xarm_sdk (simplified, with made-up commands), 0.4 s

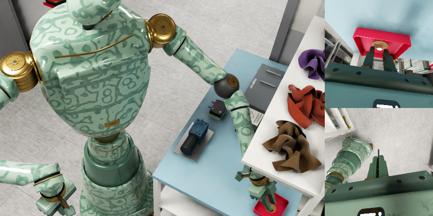R 406 -258 224, 0 0 -100, 50 -86 0, 3. L 614 438 32, 52 23 -82, -38 93 1, 23. Base. Camera 953 -186 1296, -57 28 -77, 43 90 1
right.set_servo_cartesian([406.0, -257.6, 223.7, 179.9, -0.2, 30.2])
right.set_gripper_position(25)
left.set_servo_cartesian([614.0, 437.9, 31.5, 179.0, 34.6, -158.3])
left.set_gripper_position(174)
base.move(0.0, 0.0, 0.0)

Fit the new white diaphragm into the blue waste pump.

right.set_servo_cartesian([405.9, -257.7, 223.8, 179.9, -0.3, 30.3])
right.set_gripper_position(0)
left.set_servo_cartesian([613.6, 438.5, 69.4, 179.0, 34.6, -158.3])
